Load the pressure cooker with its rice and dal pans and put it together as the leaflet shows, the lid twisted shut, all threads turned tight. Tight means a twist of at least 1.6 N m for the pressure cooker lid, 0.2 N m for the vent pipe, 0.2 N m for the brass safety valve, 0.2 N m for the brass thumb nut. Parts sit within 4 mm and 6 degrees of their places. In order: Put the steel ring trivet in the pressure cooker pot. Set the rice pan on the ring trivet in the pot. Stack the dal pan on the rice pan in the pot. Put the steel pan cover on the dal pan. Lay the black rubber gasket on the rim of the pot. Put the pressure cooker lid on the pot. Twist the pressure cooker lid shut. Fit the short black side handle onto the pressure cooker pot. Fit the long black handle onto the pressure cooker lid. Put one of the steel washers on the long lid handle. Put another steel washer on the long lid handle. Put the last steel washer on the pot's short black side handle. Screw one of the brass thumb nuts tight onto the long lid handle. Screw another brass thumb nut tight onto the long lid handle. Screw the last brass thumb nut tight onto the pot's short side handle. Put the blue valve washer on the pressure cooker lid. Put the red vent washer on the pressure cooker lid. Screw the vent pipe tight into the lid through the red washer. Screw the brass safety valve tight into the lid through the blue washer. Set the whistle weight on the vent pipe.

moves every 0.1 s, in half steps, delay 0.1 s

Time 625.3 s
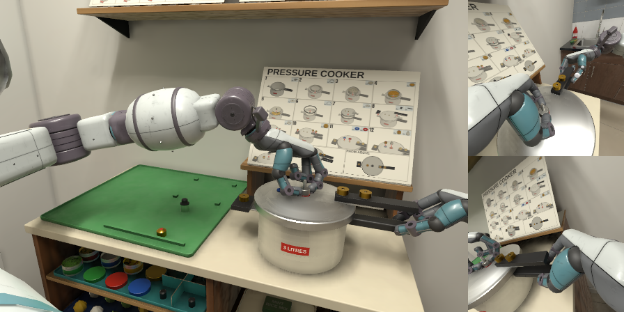C519 R590588395423557527533500594011t524536653i525580654m509555578e582575252 L540578413522591464411504456008t527461633i526422634m509445578e393555437

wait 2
L500500500500512500500
L500500500500522500500
L500500500500526500500
L500500500498524501500e510506497
L500500500500500500500
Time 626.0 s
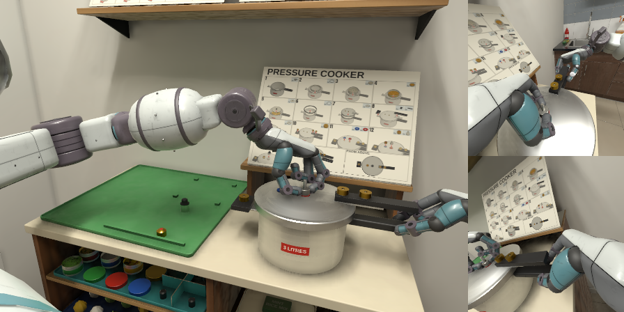C519 R590588395423557527533500594011t524536653i525580654m509555578e582575252 L540578413518591462406504466008t528461633i526421634m509445578e395557437

hold
hold
hold
hold
hold
L500500500500510500500
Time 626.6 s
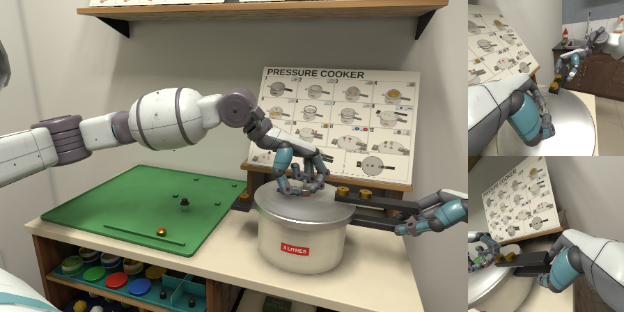C519 R590588395423557527533500594011t524536653i525580654m509555578e582575252 L540578413518591463406504465008t527461633i526422635m509445578e394556437

L500500500500516500500
L500500500498520501500
L500500500498520501500
L500500500498514501500
Lt495484491i503517492
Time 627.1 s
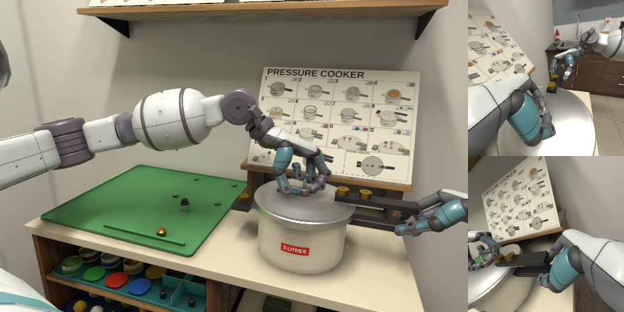C519 R590588395423557527533500594011t524536653i525580654m509555578e582575252 L540578413514591461403505477008t528462633i526421635m509445578e397558436

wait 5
L498502501
hold
hold
Lt498491496i502509497
Lt501500500i500501500
Lt500501500i500499500
L500502500501502502500
Lt499501500i500499500
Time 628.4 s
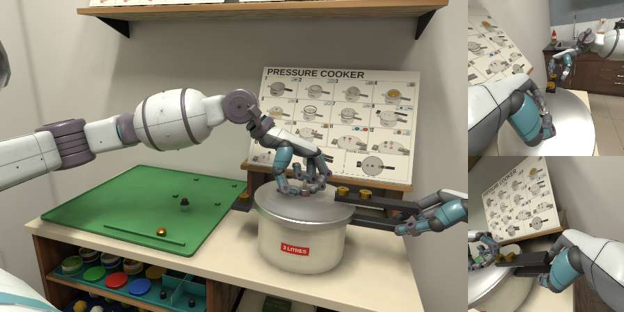C519 R590588395423557527533500594011t524536653i525580654m509555578e582575252 L540578413513591460403504478010t529463633i526420635m509445578e397558436

Lt499502500
Lt499504501i500497500
Lt499505500
hold
hold
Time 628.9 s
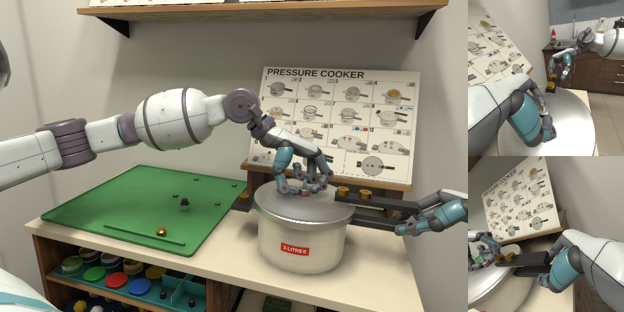C519 R590588395423557527533500594011t524536653i525580654m509555578e582575252 L540578413512591461402504478015t528466633i526417635m509445578e397558436

Lt499502500
Li500501500
Lt499501501
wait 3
Lt499502501i499499500
hold
Li500499500
hold
L498488501
L498462499
L490442501502502499500t499500500m500501504
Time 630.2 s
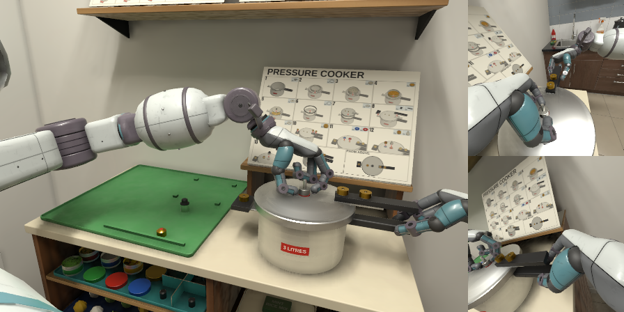C519 R590588395423557527533500594011t524536653i525580654m509555578e582575252 L540577413512591460402504478018t527469634i526416635m509445578e397557436

L476438502509504502500t499499499i500499500m500501508
L448454508516506506500t499499499m500502509
L418474510527508507500t499500499m500500508e442460509
L398490513533512508500t499500500m500500506e420464509
L392496514536514509500t499500500m500499504e415466506
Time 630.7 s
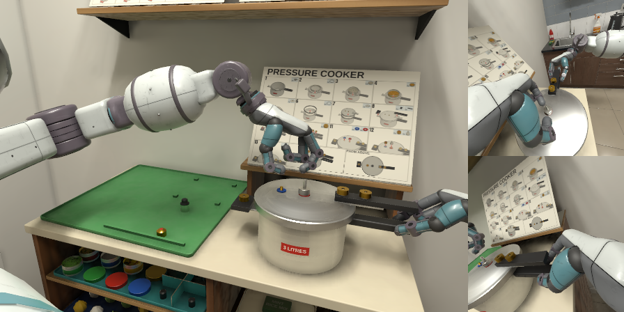C519 R590588395422557527533500594011t524536653i525580654m509555578e582575252 L527566415508596474401503484017t525468633i526416635m509446589e386548438

L394502514531514508500e414474502
L394512514529516507500t499500500
L396528513522518506500m500500501
L400546514516520504500
L407560515507520502500
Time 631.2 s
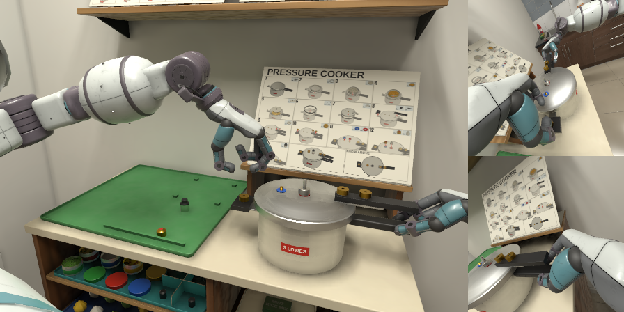C519 R590588395423557527533500594011t524536653i525580654m509555578e582575252 L502568419501600498400501496017t524468633i526416635m509446592e367545438

L412568513501522502500e407538486
L416572512499522502500e412534482
L416574512499522502500
L416572512499522502500
L418570512499522502500
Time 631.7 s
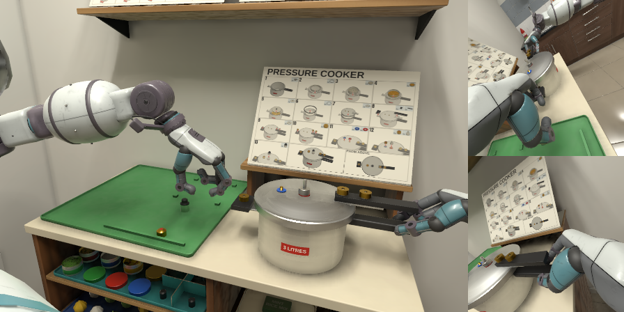C519 R590588395423557527533500594011t524536653i525580654m509555578e582575252 L479585423501600502401500515017t524468633i526416635m509446593e344555433

L422566511498518501500
L426560511498514501500e428512470
L432552510499510502500e436508471
L444540509499508502500e450506476
L460528505
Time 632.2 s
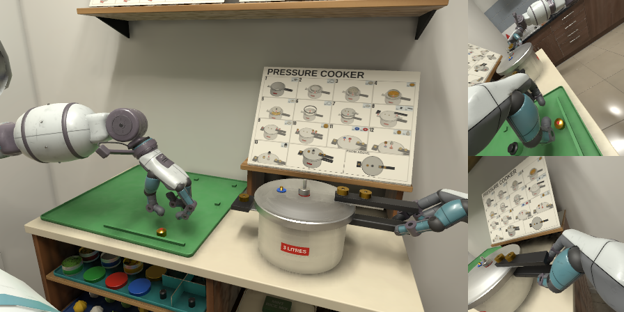C519 R590588395423557527533500594011t524536653i525580654m509555578e582575252 L458603426500600501405500530017t524468633i526416635m509446593e322561424

L480514503500502500500
hold
hold
hold
hold
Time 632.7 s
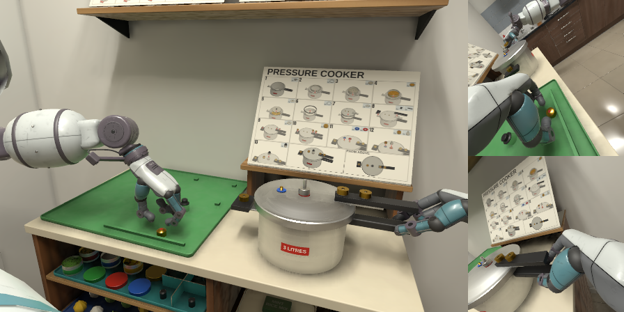C519 R590588395423557527533500594011t524536653i525580654m509555578e582575252 L454605426500600501405500532017t524468633i526416635m509446593e320561423

hold
L500498500
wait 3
L504512493498500501500
L507524486
L505532488498500501500
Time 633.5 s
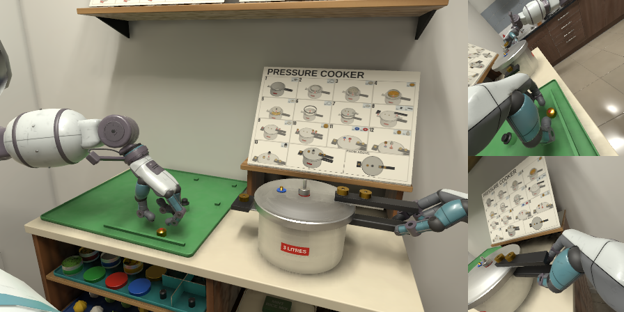C519 R590588395423557527533500594011t524536653i525580654m509555578e582575252 L455607425500600500405500532017t524468633i526416635m509446593e320562423

L503530495
L500520500
L500506500
hold
hold
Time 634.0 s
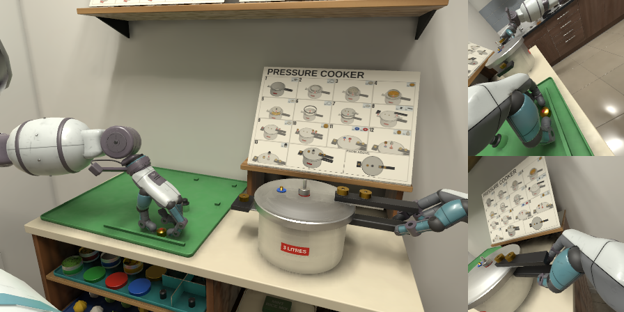C519 R590588395423557527533500594011t524536653i525580654m509555578e582575252 L455612424500600500405500532017t524468633i526416635m509446593e321564423

hold
L500504500
L500510500
L500512500
L499510498
L499506498
